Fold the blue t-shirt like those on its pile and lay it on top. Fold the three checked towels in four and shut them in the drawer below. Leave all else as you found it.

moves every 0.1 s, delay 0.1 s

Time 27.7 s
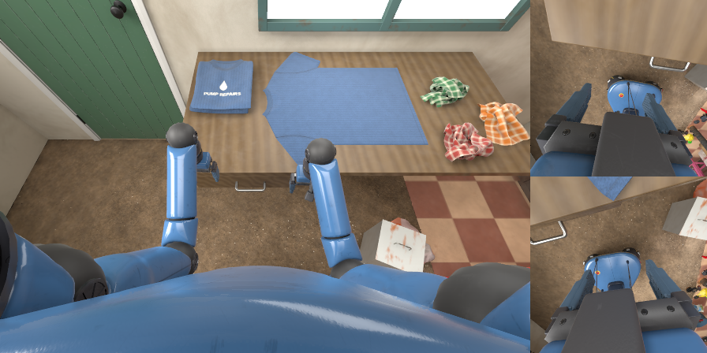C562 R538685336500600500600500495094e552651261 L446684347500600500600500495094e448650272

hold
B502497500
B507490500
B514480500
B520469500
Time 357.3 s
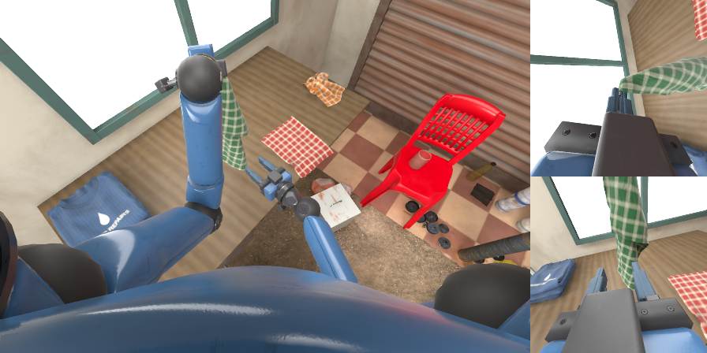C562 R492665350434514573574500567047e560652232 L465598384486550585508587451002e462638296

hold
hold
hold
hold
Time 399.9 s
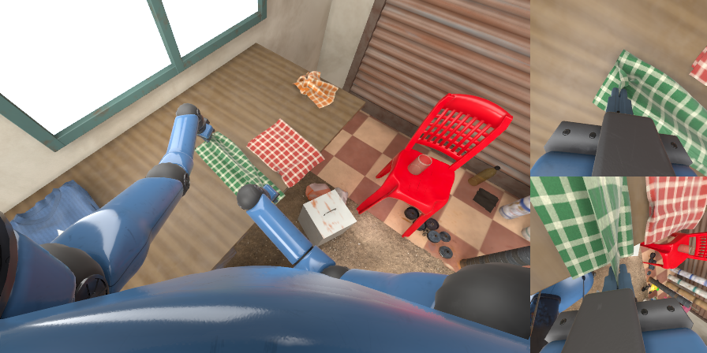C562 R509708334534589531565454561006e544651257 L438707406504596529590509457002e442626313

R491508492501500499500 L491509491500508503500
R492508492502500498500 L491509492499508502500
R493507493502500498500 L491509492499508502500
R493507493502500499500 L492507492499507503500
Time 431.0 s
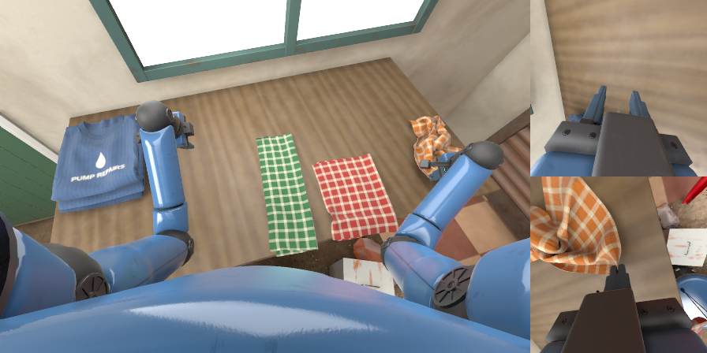C562 R645677340520595526507525403002e579646268 L439657370502591542513541410044e445648279

hold
R500500500
hold
hold
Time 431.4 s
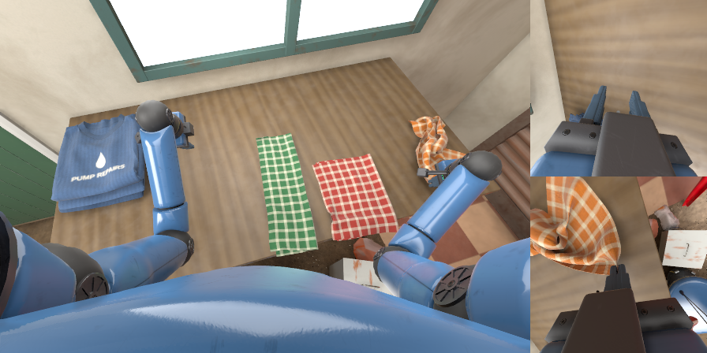C562 R644677337521594527507526404002e578647267 L439657370502591542513541410044e445648279

hold
R500492502501497498500
R499483505501493496500
R499479507501492494500
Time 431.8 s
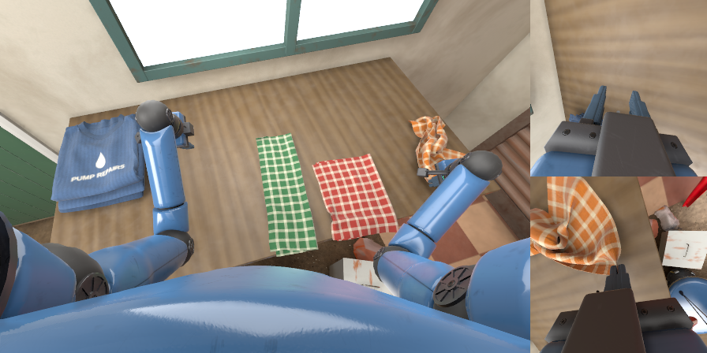C562 R644675338522593528511526404002e579647268 L439657370502591542513541410044e445648279

R499477508501491494500
R498474508501490494500
R497472509501490493500
R497471509501489492500
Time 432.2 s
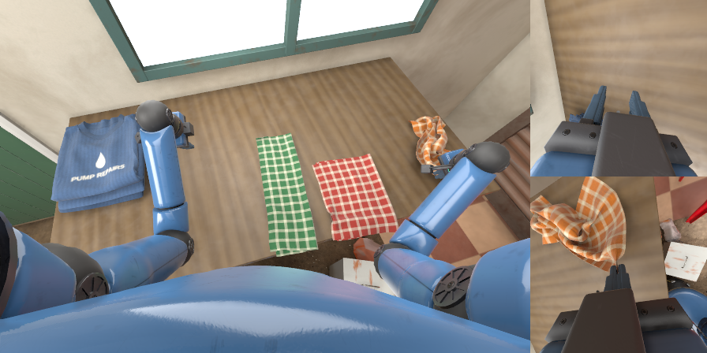C562 R643664341526591533527526407002e579646270 L439657370502591542513541410044e445648279

R497470509501488491500
R497468510502487491500
R496466510502487491500
R495466509502486490500
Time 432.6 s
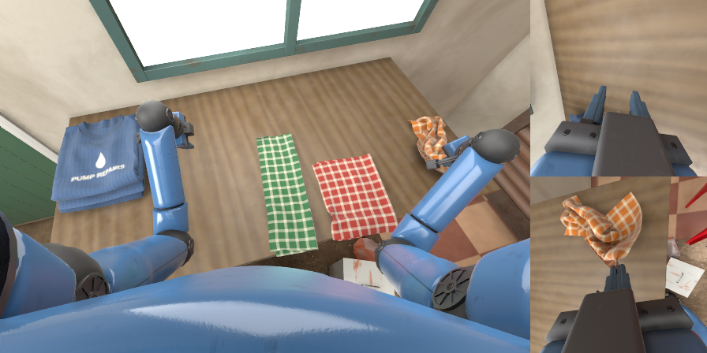C562 R642650346531586540547523415002e580645273 L439657370502591542513541410044e445648279

R495466509501486490500
R495465509501485490500
R494465509502485490500
R494466508503485490500
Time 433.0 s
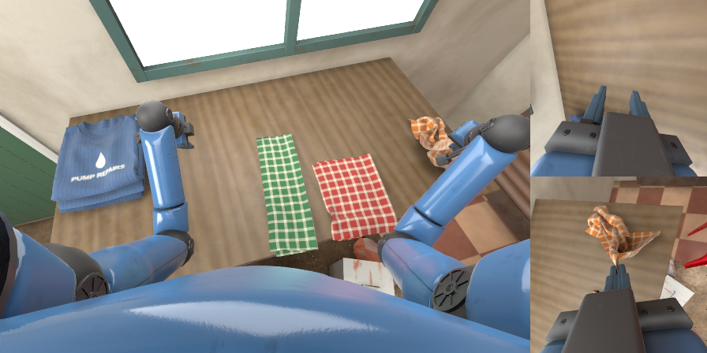C562 R639635350534580549567515428002e582642276 L439657370502591542513541410044e445648279

R493467507504485490500
R491467506505485491500
R489467506506486491500
R488469505506486491500
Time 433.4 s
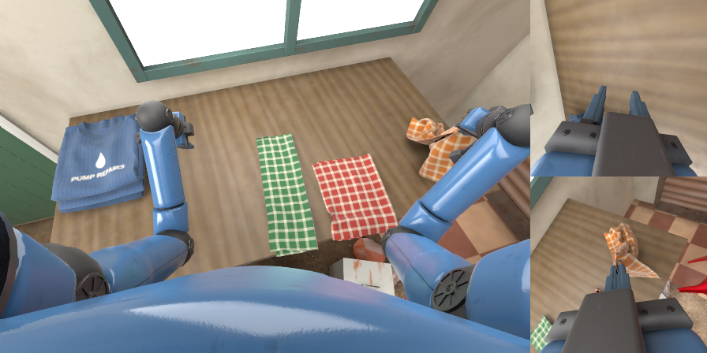C562 R636620353533571562583508446002e585641279 L439657370502591542513541410044e445648279

R487470505506486492500
R486471504506487492500
R485473503505487492500
R484475502505487493500
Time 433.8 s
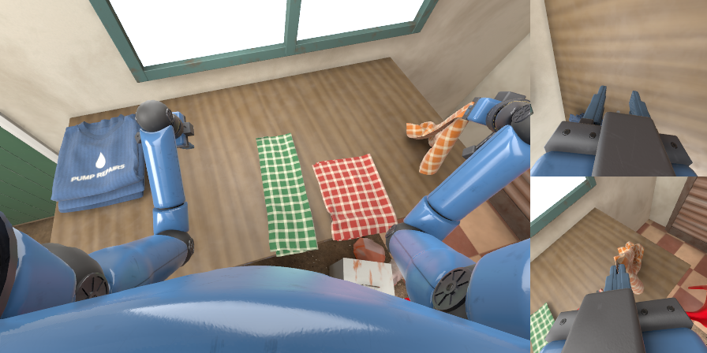C562 R630607355528561574593501464002e587639280 L439657370502591542513541410044e445648279

R484476501505488493500
R485478501505489494500
R485480501504490494500
R486482500504490494500
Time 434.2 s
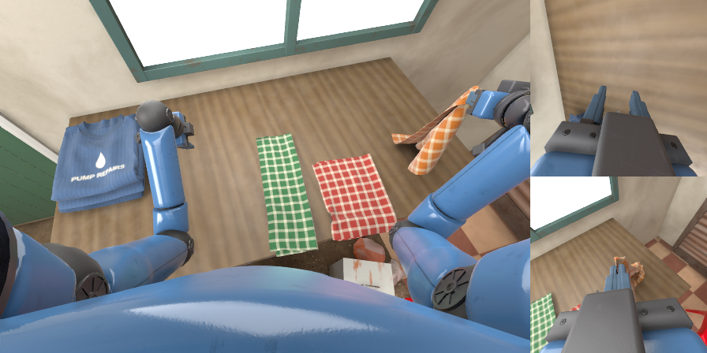C562 R623597356520554582598493481002e589638282 L439657370502591542513541410044e445648279

R487483500504491495500
R489485499503492496500
R491488499503494496500
R494493499502496498500
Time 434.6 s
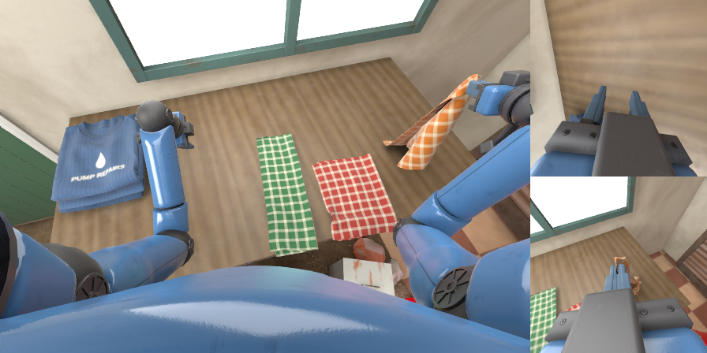C562 R618590355513548587599486493002e590637283 L439657370502591542513541410044e445648279

hold
R500500500
hold
hold
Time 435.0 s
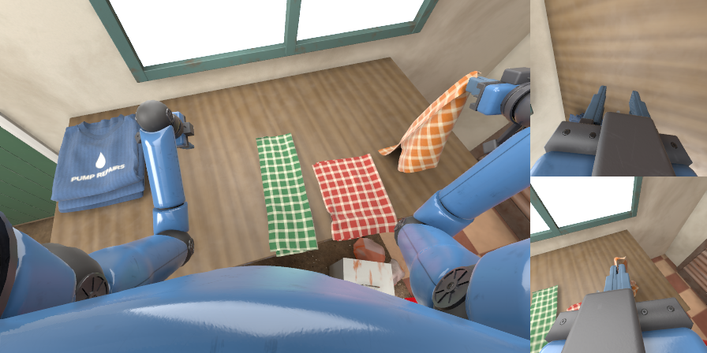C562 R617589355512547588599485495002e590636283 L439657370502591542513541410044e445648279

hold
R500497500e500497500 L500497499e500497500
R500492500e500492500 L500492500e500492500
R500486499e499486500 L500486500e500486500
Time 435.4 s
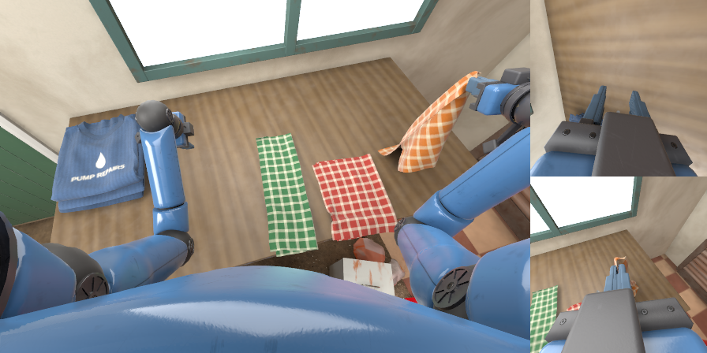C562 R617589355512547588599485495002e590636283 L439657370502591541513541410044e445647279

R500481499e500481500 L500481500e500481500
R500477499e501478502 L500477499e500479501
R500474500e503476504 L500474499e500479502
R500475500e502477503 L500476500e500479502
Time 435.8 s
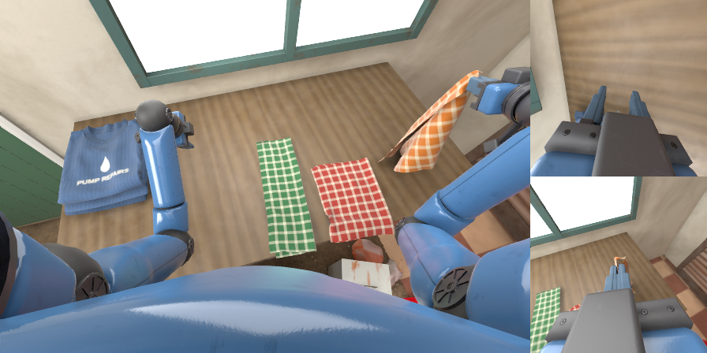C562 R617589355512547587599485495002e591634283 L439656370502591542513541410044e445646280

R499478500e500479501 L500478500e500479501
R499480500e499480500 L500480500e500480500
R500479500e500480500 L499479500e500480500
R500480499e500480499 L499480500e500480499
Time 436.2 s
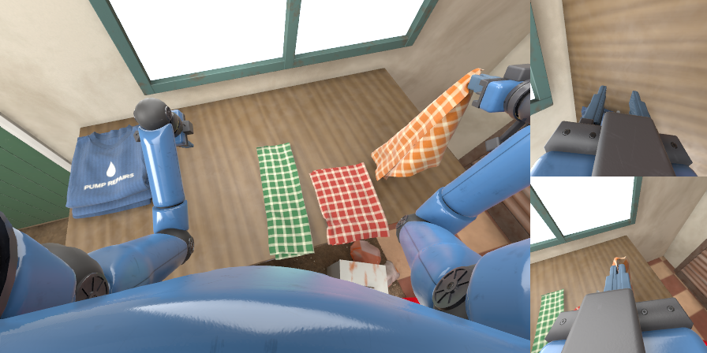C562 R617588355512547588599485495002e591634284 L439655370502591542513541410044e444646280

R500480499e499480499 L500480499e500480499
R500479500e500479500 L500480499e500480499
R500479500e500479501 L500479500e500480500
R500481500e499481499 L500481500e500480500
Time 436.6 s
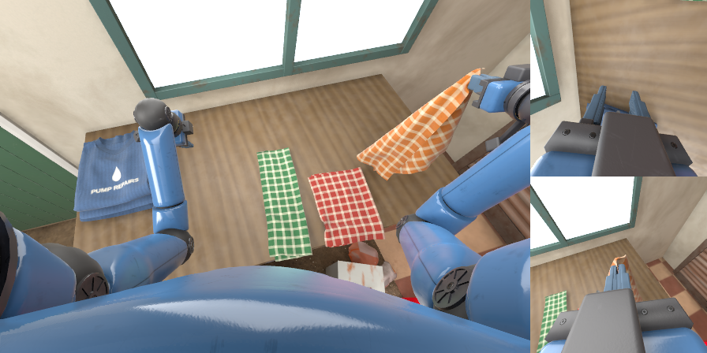C562 R617588356512547588599485495002e591634284 L438655370502591542513541410044e444646280

R500479500e500480500 L500480500e500480500
R500479500e500480500 L500480500e500480500
R500479499e500480500 L500479500e500480500
R500480499e499480499 L500480500e500480500
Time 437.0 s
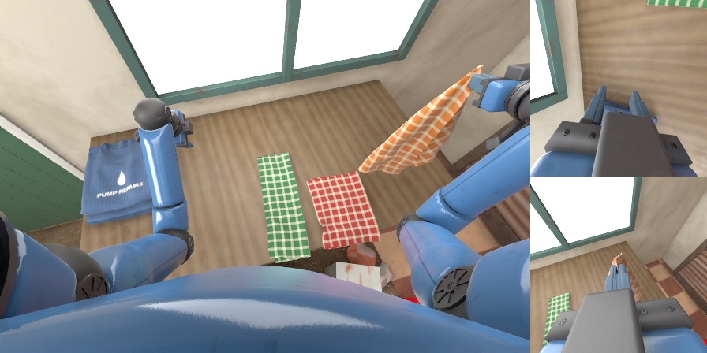C562 R617588356512547588599485495002e592634284 L438655370502591542513541410044e444646280

R500480500e499480500 L500479499e500480500
R500481500e499481499 L500481499e500480499
R500483500e498482498 L500483500e500480498
R500487499e496485496 L500488500e500482497
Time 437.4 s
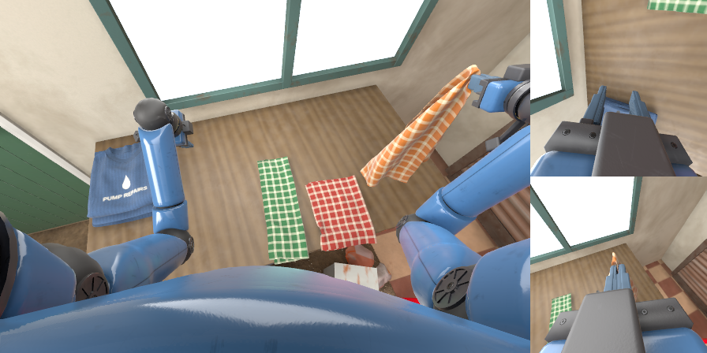C562 R617588356512547588599485495002e591635283 L438656370502591542513541410044e444646280

R500492499e497491497 L500493500e500489498
hold
hold
L500499500
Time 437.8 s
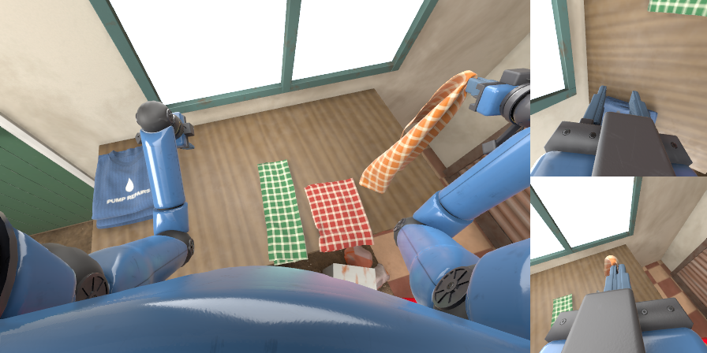C562 R617590355512547588599485495002e590637282 L439657370502591541513541410044e445648279

hold
hold
hold
hold
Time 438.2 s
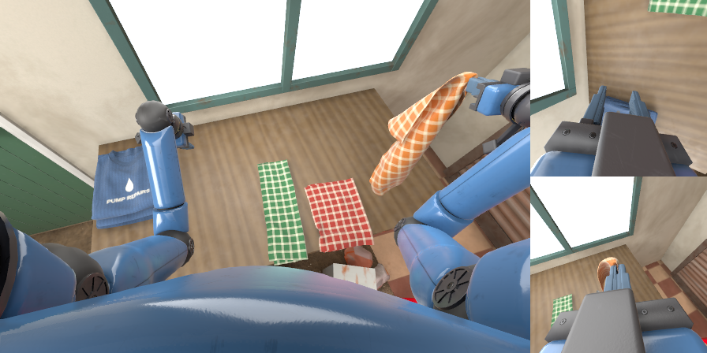C562 R617590355512547588599485495002e590637282 L438657370502591542513541410044e445648279

hold
hold
hold
hold
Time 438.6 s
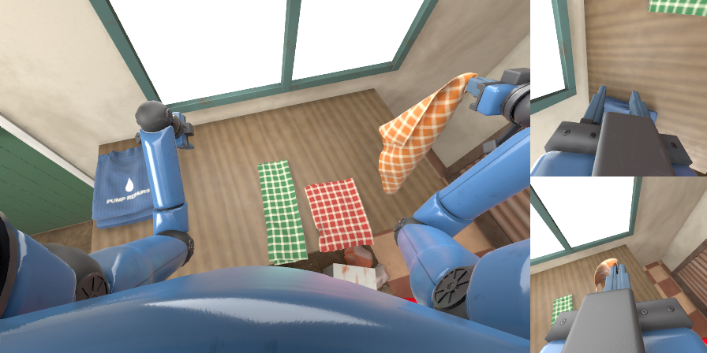C562 R617590355512547588599485495002e590637282 L439657370502591542513541410044e445648279

hold
hold
hold
hold
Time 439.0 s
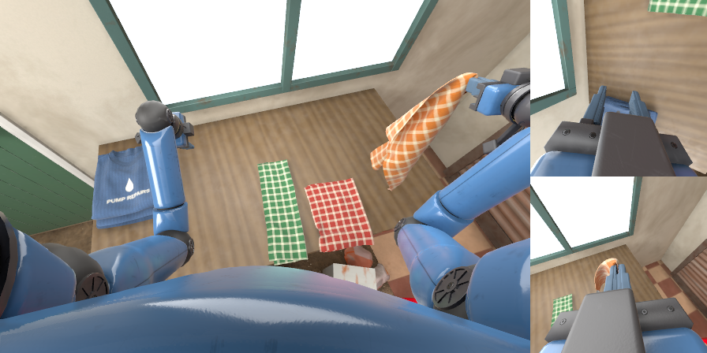C562 R617590355512547588599485495002e590637282 L439657370502591542513541410044e445648279

hold
hold
hold
hold
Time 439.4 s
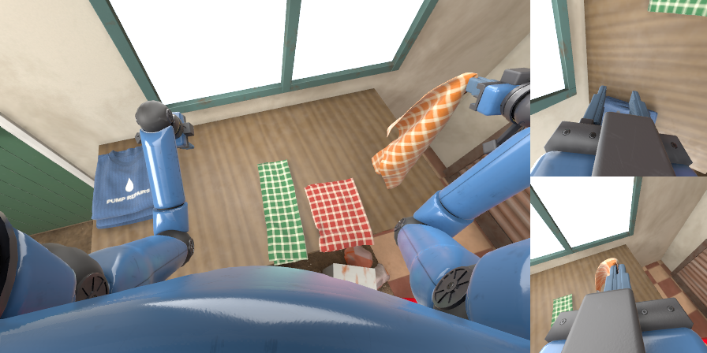C562 R617590355512547588599485495002e590637282 L439657370502591542513541410044e445648279

hold
hold
hold
hold
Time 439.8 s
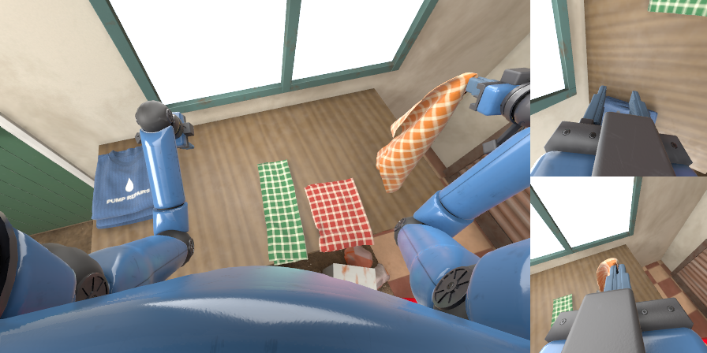C562 R617590355512547588599485495002e590636282 L439657370502591542513541410044e445648279

hold
hold
hold
hold
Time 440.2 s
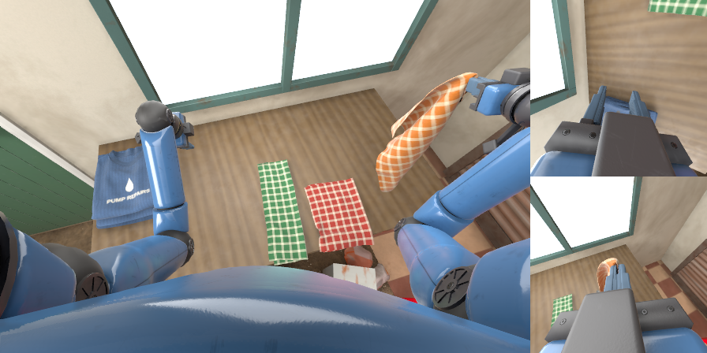C562 R617590355512547588599485495002e590636282 L439657370502591542513541410044e445648279

hold
hold
hold
hold
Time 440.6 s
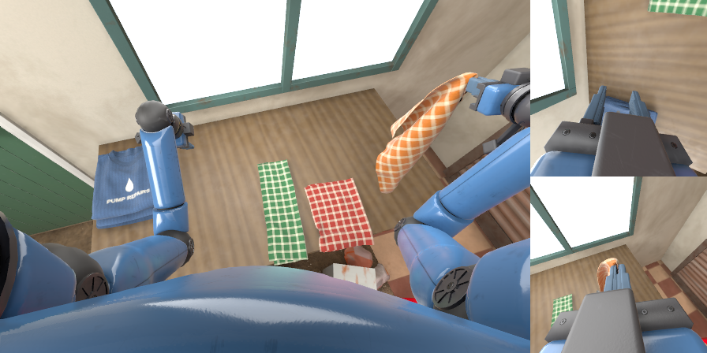C562 R617590355512547588599485495002e590636282 L439657370502591542513541410044e445648279

hold
hold
hold
hold
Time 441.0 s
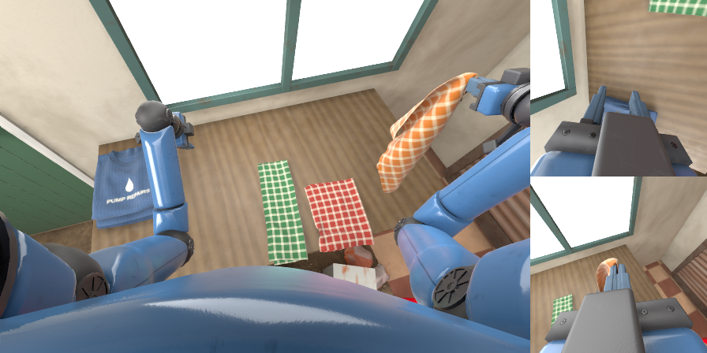C562 R617590355512547588599485495002e590636282 L439657370502591542513541410044e445648279

R491500503500501500500 L503500498501499498500
R483500506 L506500495501498495500
R478499507500501500500 L507501494501497493500
R476499508501502500500 L508501493502496493500
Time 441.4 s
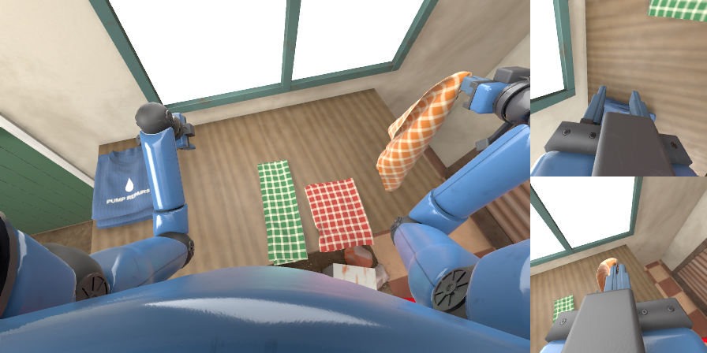C562 R612590357513547587599485494002e586637284 L440657369506590543517541410044e444648277

R473499509501502501500 L509501493502496493500
R471499509500502501500 L510501492502496492500
R469500509500502501500 L511500492502495491500
R468500510501502500500 L512501491503495490497
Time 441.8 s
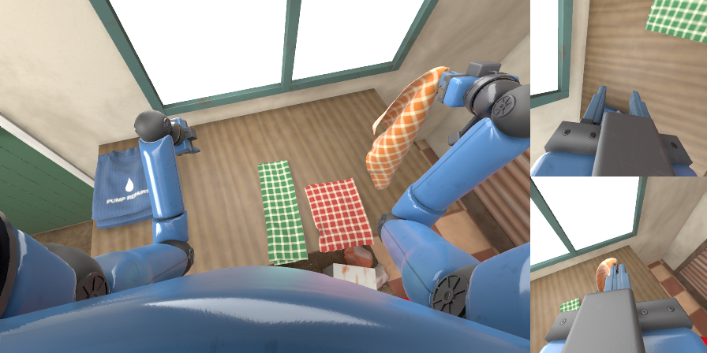C562 R600590361515547587599486490002e578638288 L444658365513588546528541413044e445650271

R465500510501502500500 L512501491503495489500
R463500510500503501500 L512501490503495489500
R461499510500503501500 L513500490503494489500
R460499510501503501500 L514501490503494488500
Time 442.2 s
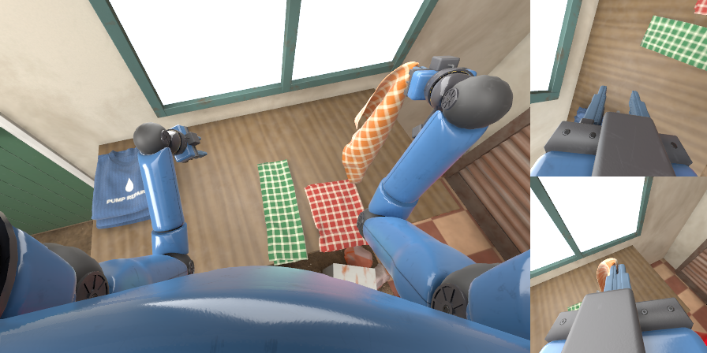C562 R585590366519546587598487486002e566639292 L450658361523583551541539418041e446652263

R460500510501503501500 L514501489503494488500
R459500510501503501500 L514501489503494488500
R459500509501503501500 L514500489503494488500
R458500508501504501500 L514500489503494488500
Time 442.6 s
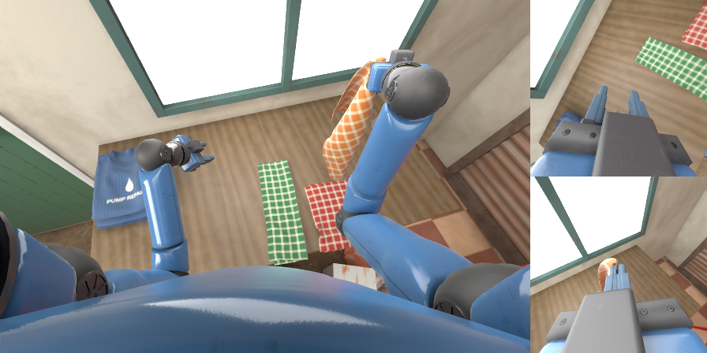C562 R567590371522545586597489481002e553638293 L456659357532575557556534424041e447653252

R458500507501504502500 L514500489503494487500
R459499507501504502500 L514501489503494487500
R459499507501505502500 L514500489503494488500
R459500506501505502500 L513500490504494489500
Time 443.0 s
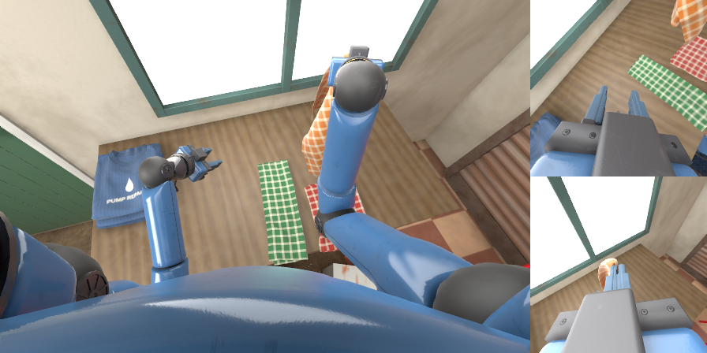C562 R548590374527545585596491474002e540636293 L462659352540566564568525431041e449652241

R461501505501505502500 L512500490503494489500
R463500505502504502500 L512500490503495489500
R465500505502504502500 L512500491503495490500
R466500504501504502500 L512500491503495490500
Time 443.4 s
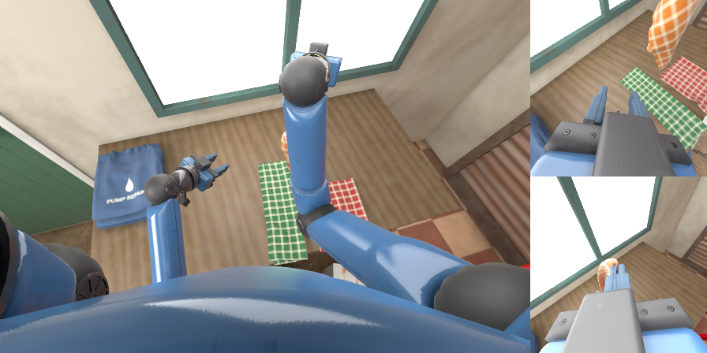C562 R531590377532544584594495467002e529634293 L468659348544556570577516439041e450651230

R468500503501503502500 L510500491503496490500
R470500503501503502500 L509500492502496491500
R472500502501503502500 L509500493502496492500
R475500502500503501500 L508500494502496493500
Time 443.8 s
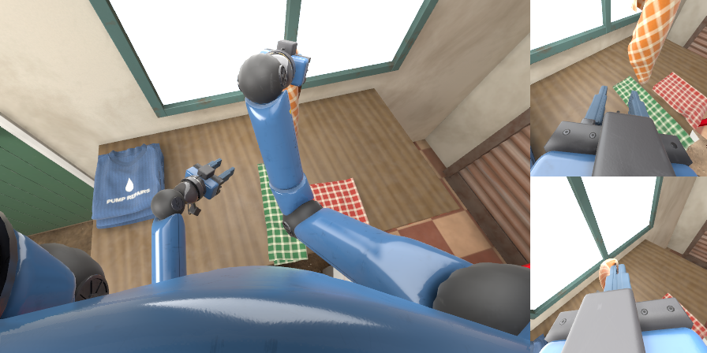C562 R517590378535544583592498462002e521630293 L472659344546547575583507445041e449648221

R478500502500503501500 L507501494502497494500
R481500501501502501500 L506500495502498495500
R489500500501501501500 L504499497501499497500
L501499499500499499500
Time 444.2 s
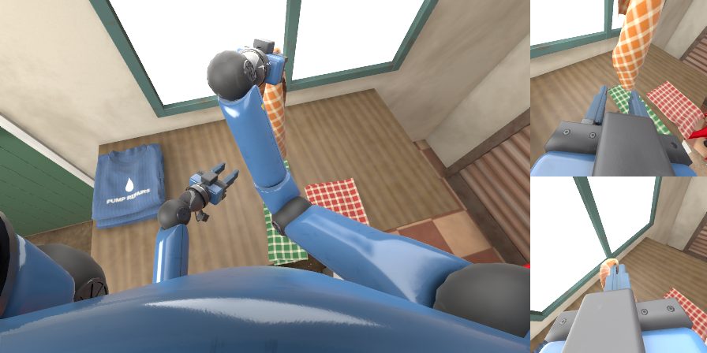C562 R508591379538544582591500458002e517628293 L475659342547541578586501448041e448647217

hold
L501500500
hold
hold
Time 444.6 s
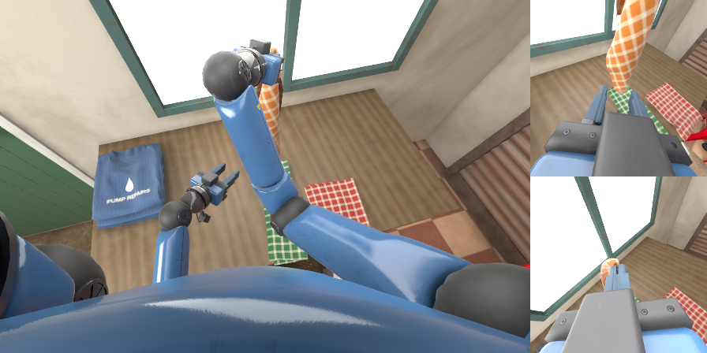C562 R508591379538544582591500458002e516628293 L475659342546541579586500449041e448647216

hold
B498501496
B494503486
B488506471
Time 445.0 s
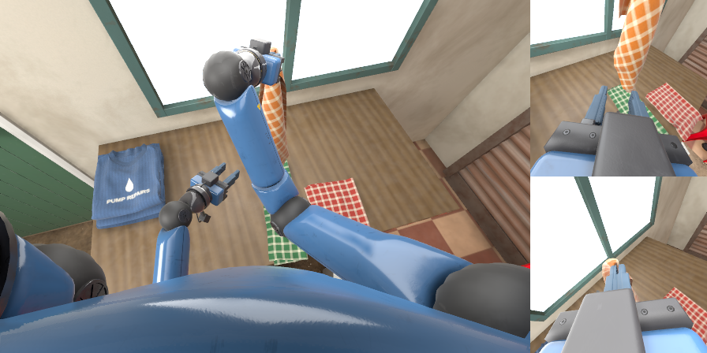C562 R508591379538544582591500458002e517628292 L475659342546541579586500449041e448647216

B483508457
B478511445
B475513436
B473514431
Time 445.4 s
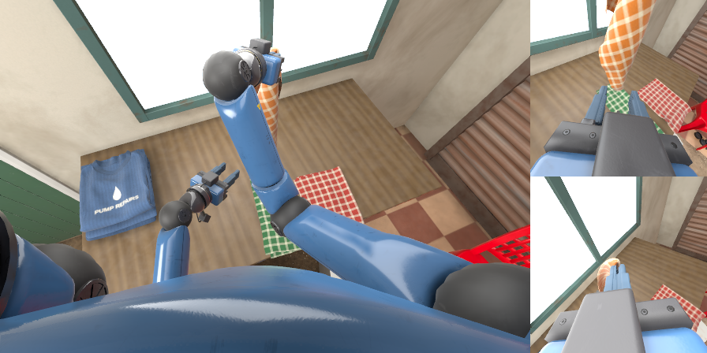C562 R508591379538544582591500458002e517628290 L475659342546541579586500449041e447647216

B473514430
B474514432
B476513437
B479511446
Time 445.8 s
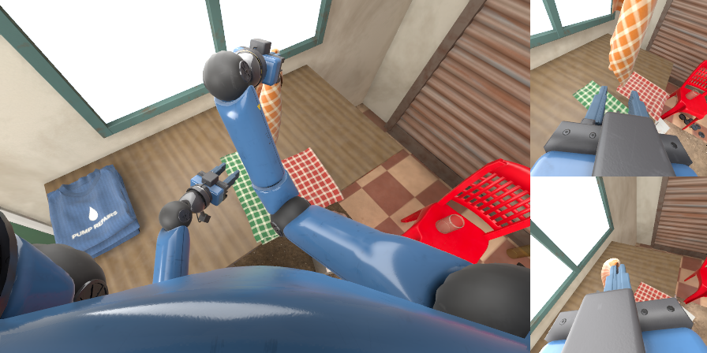C562 R508590379537544582591500458002e517628291 L475659342546541579586500449041e447647217

B484508458
B489505472
B495503487
B498502497
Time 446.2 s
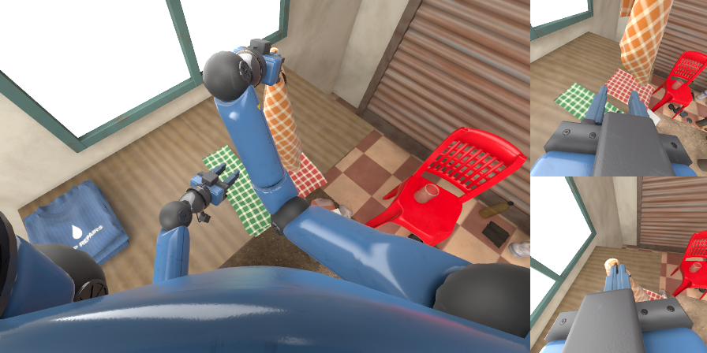C562 R508590379537544582591500458002e517628293 L475659342546541579586500449041e448647217

B496504500
B491507499
B486512497
B481515496
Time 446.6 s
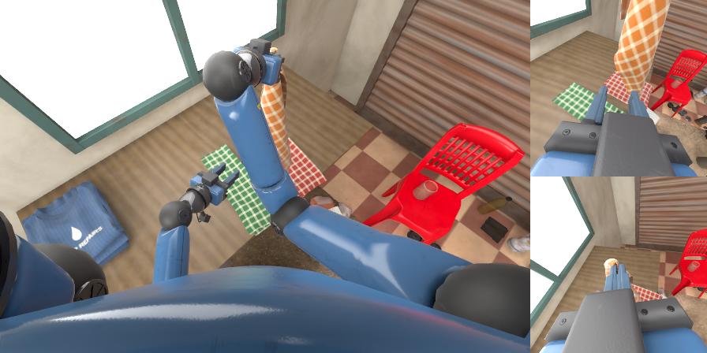C562 R508591379537544581591500458002e515628290 L475660341546541578586500449041e446647214

B477518496
B475521496
B472524495
B470526494
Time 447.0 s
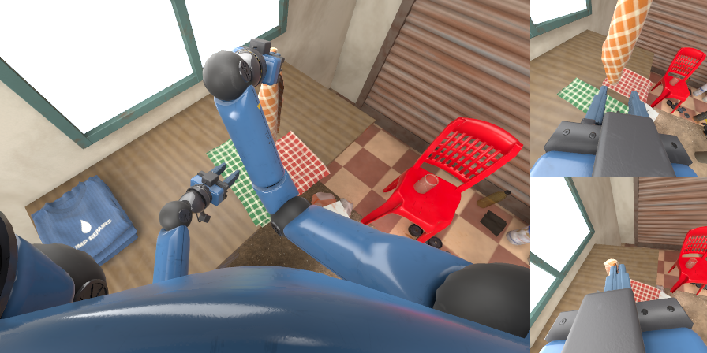C562 R508590379537544582591500458002e515628292 L475659342546541579586500449041e446647216

B467528494
B465529493
B464531493
B463532493
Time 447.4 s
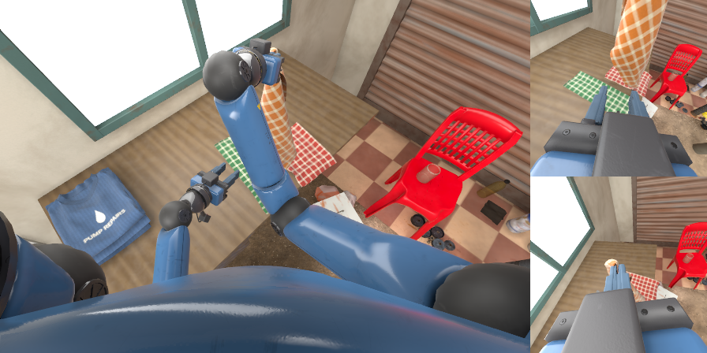C562 R508591379538544582591500458002e515628290 L475659342546541579586500449041e446647214

B462533493
B461532493
B462532493
B463532493
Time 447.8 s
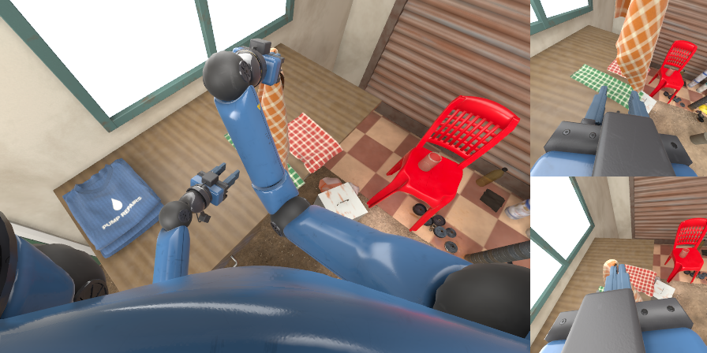C562 R508591379538544582591500458002e515628291 L475659342546541579586500449041e446647215

B464531493
B465529493
B467527494
B470525495
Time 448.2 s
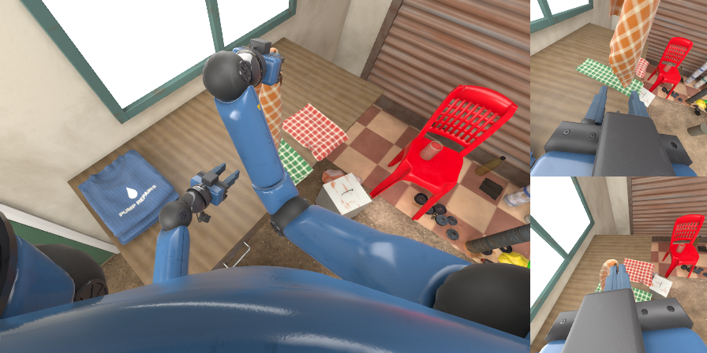C562 R508591379538544582591500458002e516628291 L475659342546541579586500449041e447647215

B473523495
B476520495
B480517496
B484514497
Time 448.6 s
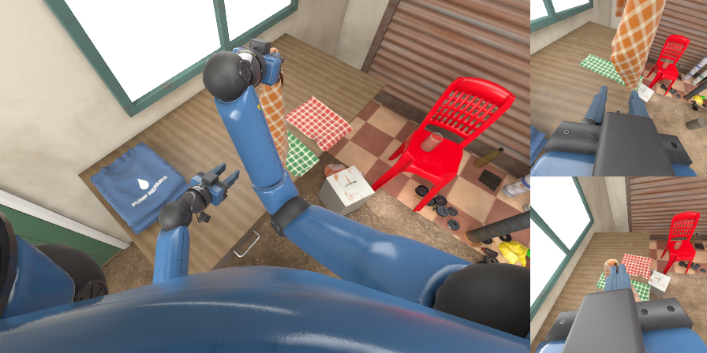C562 R508590379538544582591500458002e516628292 L475659342546541579586500449041e448647216

B488511498
B492507499
B496503499
hold
